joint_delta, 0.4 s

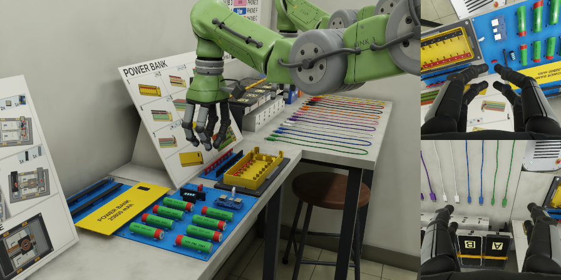R joints 52 -25 89 41 131 133 -11, 328 -517 144, 0 0 -100, 0 100 0, 126, tips 18 -74 147, 18 74 147, -18 74 147, -18 -75 146. L joints -35 -22 80 45 132 130 56, 415 -35 117, 1 1 -100, 38 92 2, 8, tips 18 12 146, 18 -12 147, -18 -12 146, -18 12 146. Torso joints 760. Base. Camera 127 829 420, 29 -90 -31, -95 -32 3

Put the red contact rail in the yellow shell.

R500498506493504495503500t500500500i500500500m500500500r500500500 L402716368328592329186501t500500500i500500500m500500500r500500500 B500500500
